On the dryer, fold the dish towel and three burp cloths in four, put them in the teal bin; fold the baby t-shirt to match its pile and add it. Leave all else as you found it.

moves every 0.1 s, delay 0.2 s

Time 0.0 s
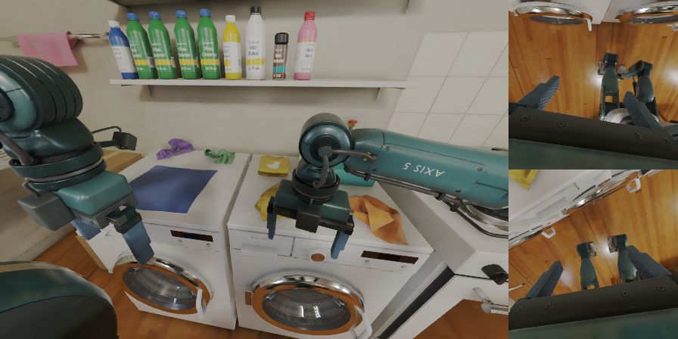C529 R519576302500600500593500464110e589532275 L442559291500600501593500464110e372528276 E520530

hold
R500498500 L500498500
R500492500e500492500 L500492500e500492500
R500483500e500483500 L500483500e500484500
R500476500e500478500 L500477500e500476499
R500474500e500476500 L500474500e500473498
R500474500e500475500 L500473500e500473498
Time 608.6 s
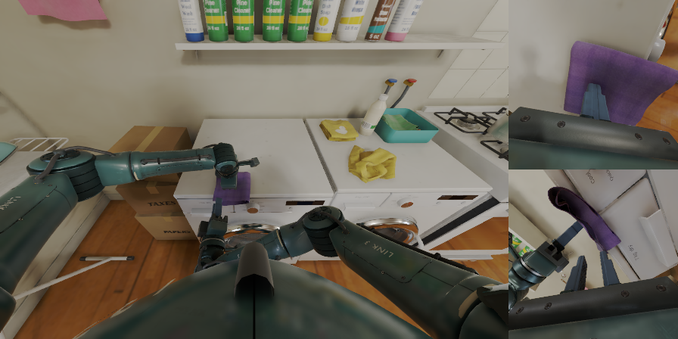C544 R465622330494503600458590494024e535588289 L476624357501591541500541409000e410558303 E500545

R502501499500501514500
R502501499500501514500
R502501499500501515500
R503500500500501515503
R503500500500501516500
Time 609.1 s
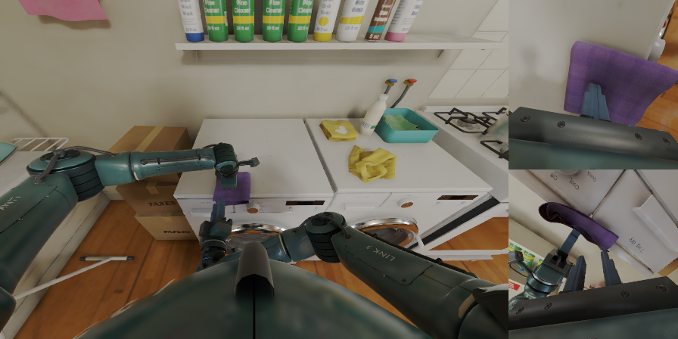C544 R466622330495502600437577495027e537591287 L476624357501591541500541409000e410558303 E500545

R503501499499501516500
R502502499499501517500
R502501499500501518504
R503501499500501518500
R503501500500502518500
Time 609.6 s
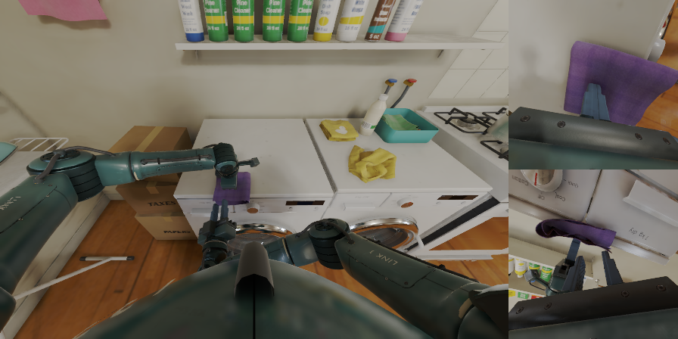C544 R467623330496501600416555496033e539593285 L476624357501591541500541409000e410558303 E500545

R503501500500502518500
R503502499500501518503
R503501499500501519500
R503502499500501519500
R503501499500502519500e501503496
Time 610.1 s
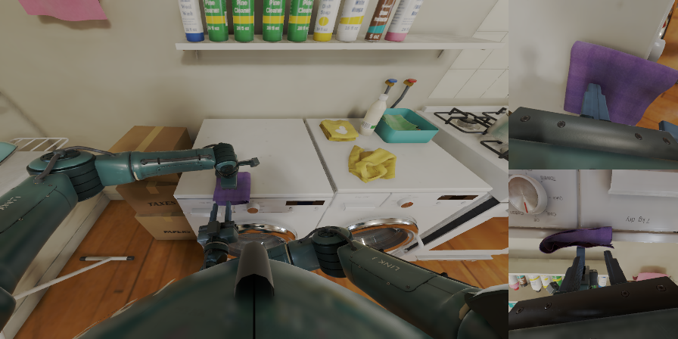C544 R469623329498500600403524498037e540597281 L476624357501591541500541409000e410558303 E500545

R503501499500502519505
R502502499500501519500
R503502500499501519500
R503502501499501520500
R503502501500500520504
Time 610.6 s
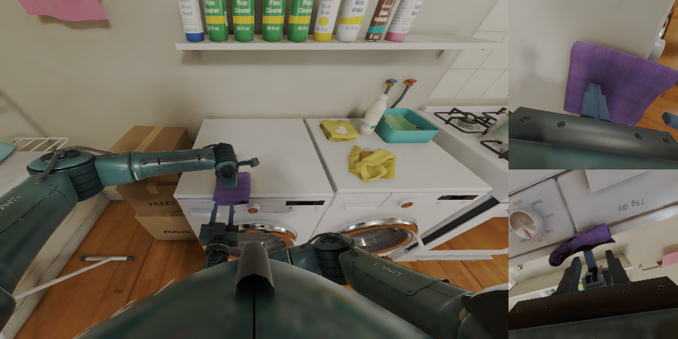C544 R470624329500500600401489500042e541599279 L476624357501591541500541409000e410558303 E500545

R504503502500500519500
R503502502500501518500
R503502501499501518500
R503502501499500519504
R503502501500500519500e503501499
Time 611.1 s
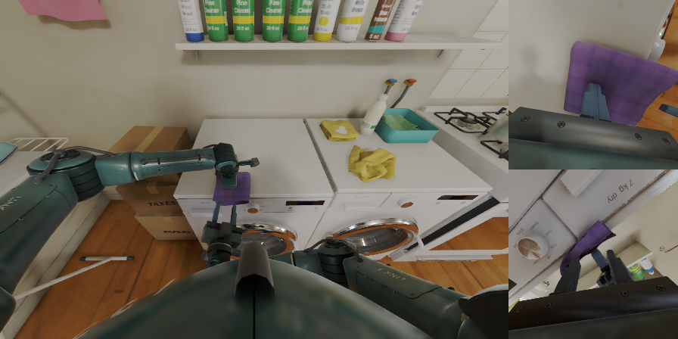C544 R472625329501501600411455502046e543601276 L476624357501591541500541409000e410558303 E500545

R503502501500501518500
R502502501500501517500
R503503501499500517504
R503502501500500517500
R503501502500500517500
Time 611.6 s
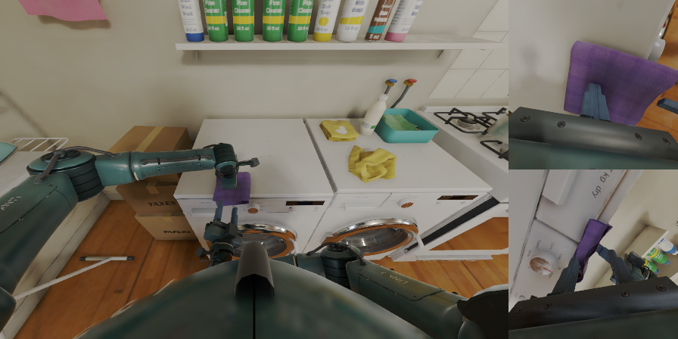C544 R473626330501502600431428502053e545603274 L476624357501591541500541409000e410558303 E500545

R502502501500500516500
R502502501499500515503
R502502501499501515500
R502501501500501515500
R502502500500500514500
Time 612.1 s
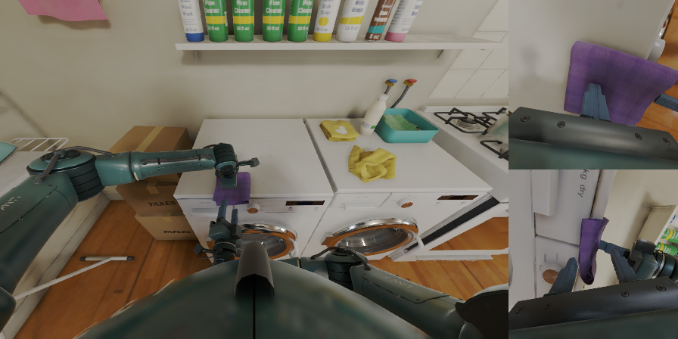C544 R475627330501503600455411503057e547604272 L476624357501591541500541409000e410558303 E500545

R503502501500500513500
R502501501499500512500
R501501501499500511504e501500501
R501501501500500511500
R502501501500501510500
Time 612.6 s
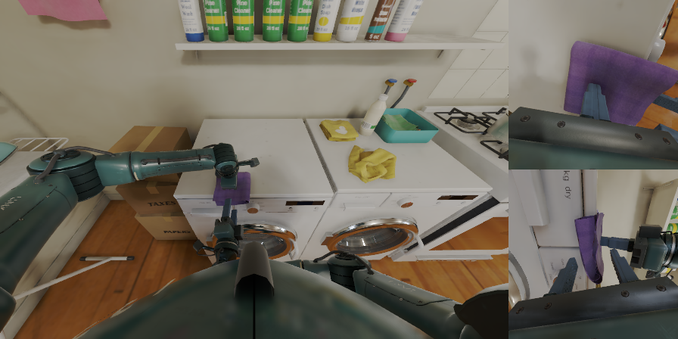C544 R476628331501503600478402503057e548606270 L476624357501591541500541409000e410558303 E500545

R502501500500501509500
R501501500500500508500
R501501501500500507500
R501501501500500506500
hold
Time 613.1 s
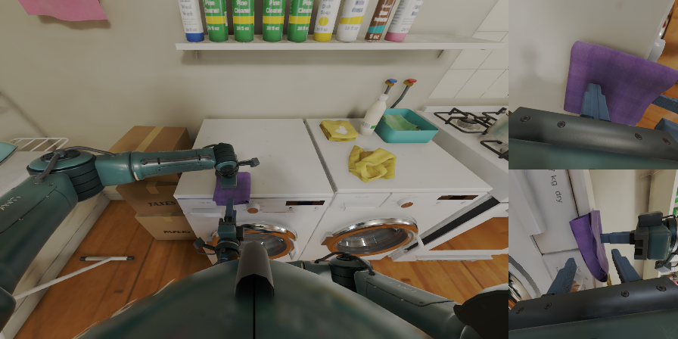C544 R476628331501503600494400503061e549606269 L476624357501591541500541409000e410558303 E500545

R500500500500500501500
R500500500
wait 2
R500500502
R500500505
R500500506
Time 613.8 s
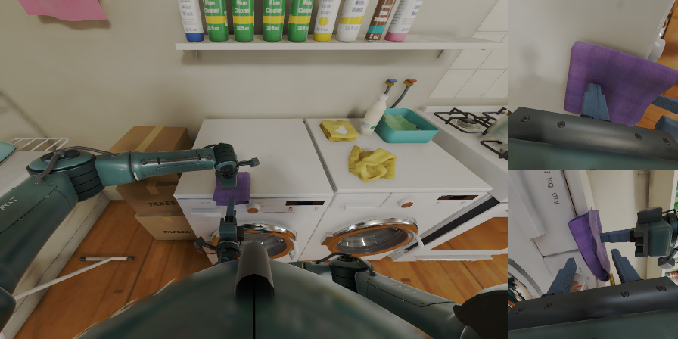C544 R477629331500503600500400503061e549606269 L476624357501591541500541409000e410558303 E500545

R500500506
R500500506
R500500506
R500500506
R500500506
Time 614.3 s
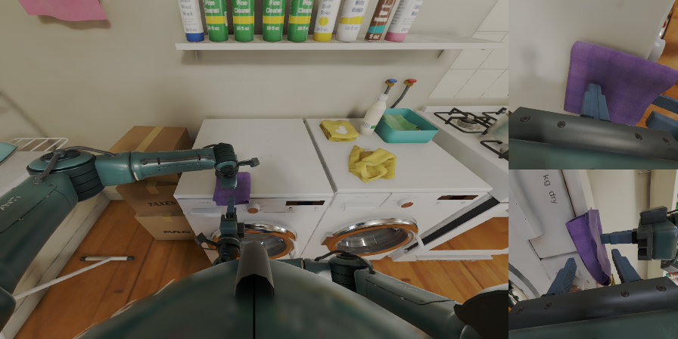C544 R477629334500503600500400503061e548606270 L476624357501591541500541409000e410558303 E500545

R500500506
R500500506
R500500506500500500494
R501500506
R501499505
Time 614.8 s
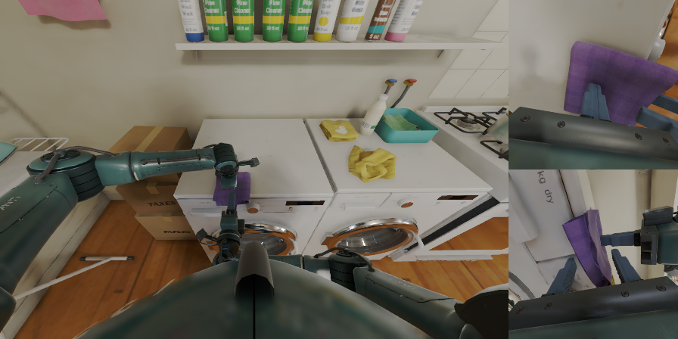C544 R477629337500503600500400503061e548605271 L476624357501591541500541409000e410558303 E500545

R500498505
R500497504500500500486
R500495503
R500494502
R500494501500500500485
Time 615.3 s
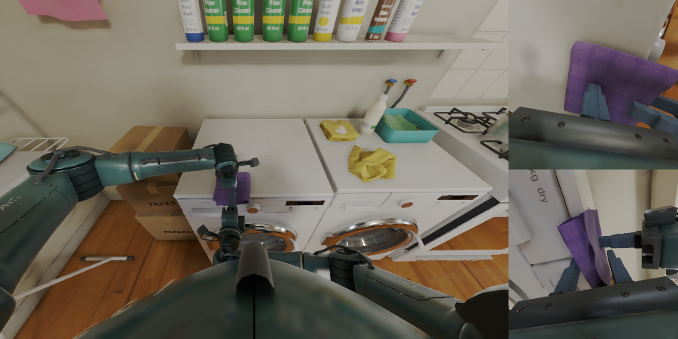C544 R477628340501503600500400503042e548604272 L476624357501591541500541409000e410558303 E500545

R500495501
R500496501
hold
hold
hold
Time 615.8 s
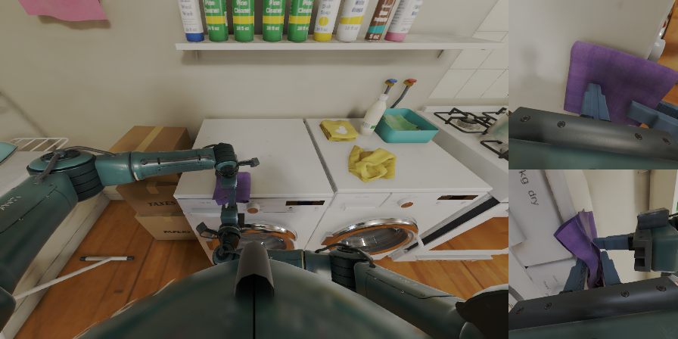C544 R477625341500503600500400503026e549604273 L476624357501591541500541409000e410558303 E500545

R500501498500500500492
R500502497500500500490
R500503497
R500503498500500500493
R499503498
R500502499500500500495
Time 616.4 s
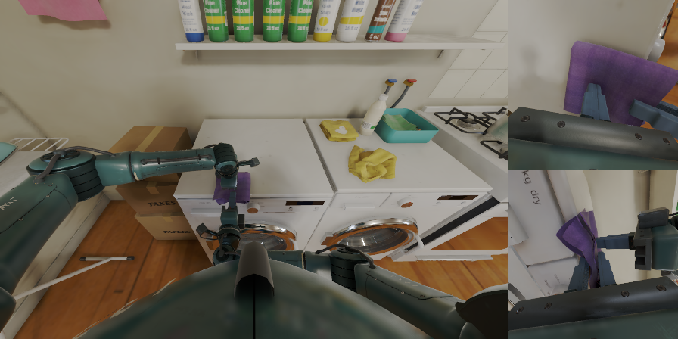C544 R477626340501503600500400503017e549604273 L476624357501591541500541409000e410558303 E500545

R500502499500500500495
hold
hold
hold
R500501500499500500490
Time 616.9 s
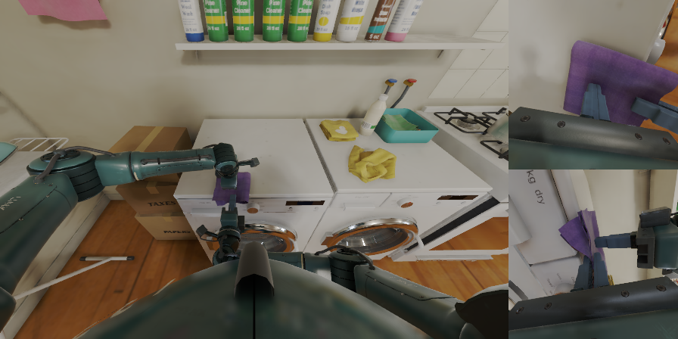C544 R477627339501503600500400503005e548605272 L476624357501591541500541409000e410558303 E500545

hold
hold
L498496500
L496491499500499500510
L494487499500499500507
R500500500 L493485499500500501506
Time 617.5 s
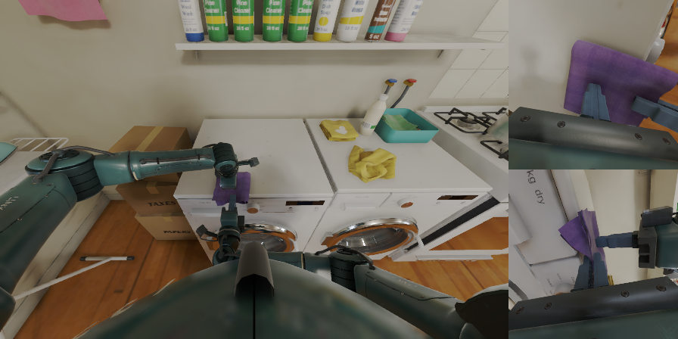C544 R477627339501503600499400503004e548604272 L475623357501591541500541409000e410558302 E500545

L492482499
L492481498500500500503
R500500501 L491479497
R500499501 L490478497500500500503
R502496501499500500500e504497505 L488477497
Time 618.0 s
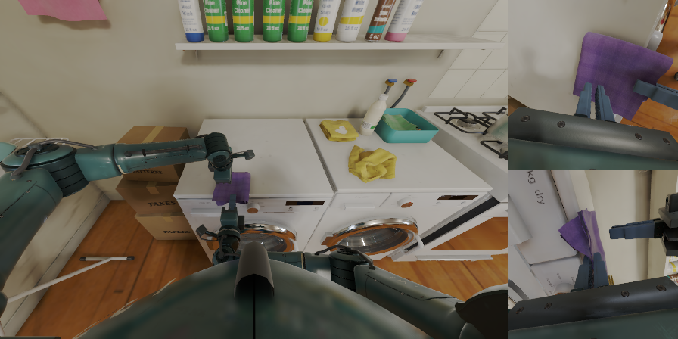C544 R477626339501504600499400504004e548604272 L471614356500591541500541409008e405554302 E500545

R505492502498500500500 L488476496499500500504
R508488504497500500500 L486476494498500500500
R510485504496500501500 L485475494497500500505
R510483505495500501500 L484475494497500501500
R511482505495500500500 L484474494497500501504
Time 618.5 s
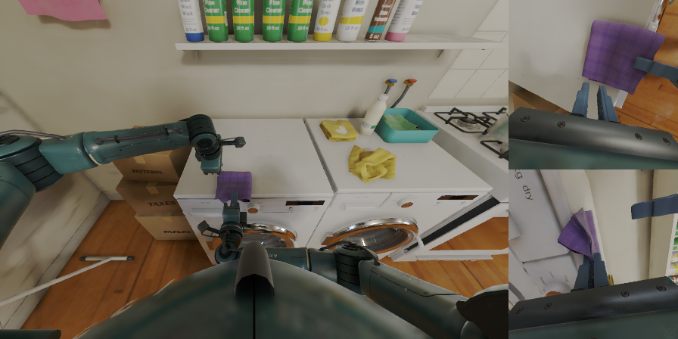C544 R479624340500506600499400506004e551603274 L466603354500592540500540408015e399548299 E500545

R512482505495500500500 L483474493497500500500e487485492
R512482505495500500500 L484474494e486484491
R515480507495500500500 L487480495498500500500
R518478508495500500500 L491487497498500500503
R520476509495500500500 L493491499
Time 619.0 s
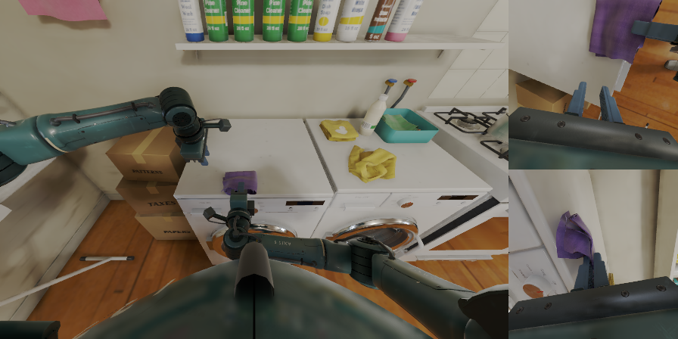C544 R486613343500517599500401517004e559601277 L457588351500594535500535406024e392540295 E500545

R521476509494500500500 L493492499
R521476509494500500500 L494493498
R521477509495500500500e518487509 L495493498499500501503
R521477509495500500500 L494493499
R520477509495500500500 L494493499
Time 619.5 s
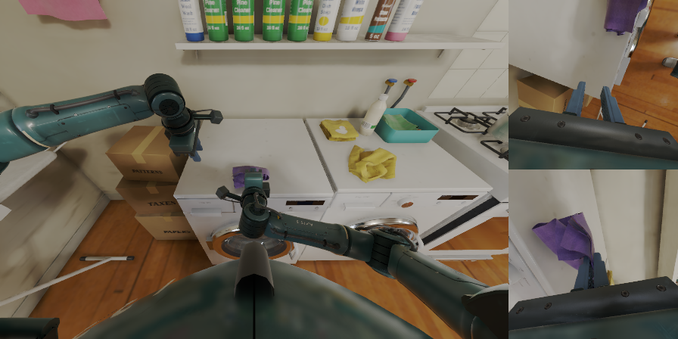C544 R497601348500527596500404527004e569597280 L453583349500594534500534406030e389538293 E500545

R519478508495500500500 L494493499
R519479508495500500500 L495493498499500500500
R518479508495500500500 L495493498
R517480507495500500500 L495494499499500500503
R517481507496501500500 L495494499
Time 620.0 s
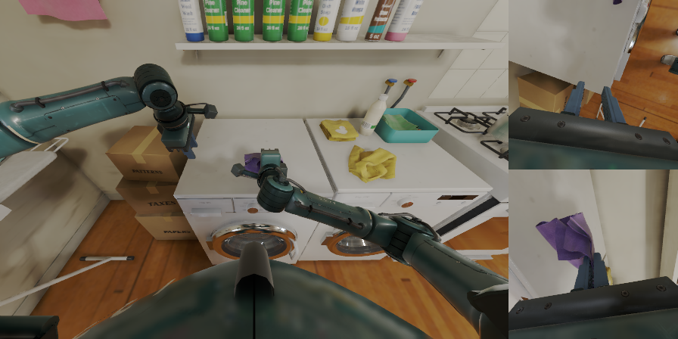C544 R507589352500536593500407536004e577590284 L450579349500595532500532405030e387536292 E500545

R516483507496501500500 L495495499
R514483506496500500500 L496495499
R513485505496500500500 L496495499
R512486505497500500500 L497495499
R511488505497500500500 L497496499499500500503
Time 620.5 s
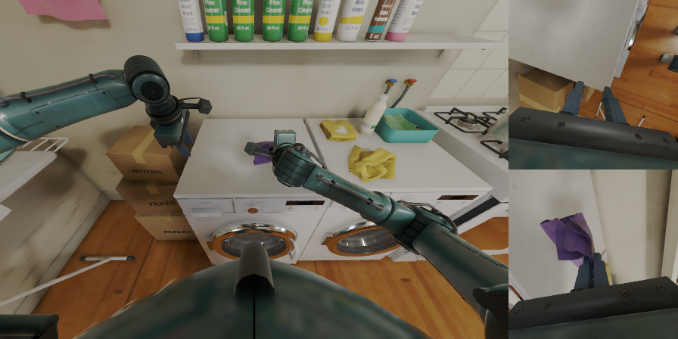C544 R515580356500543590500410543004e582584287 L447576348500595532500532405033e386535290 E500545

R510490504498500500500 L497497500
R507492503498500500500 L498498500
R504495502 L499499500
hold
hold
